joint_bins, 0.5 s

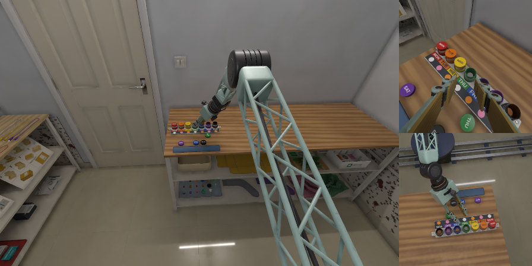R joints -1 67 69 58 26 -87, 1162 141 89, 46 37 -81, 63 -78 -1, 50. Torso joints 208. Camera 66 205 870, 78 -5 -62, -6 -100 0

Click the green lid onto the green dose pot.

129 117 170 212 86 80 73 128
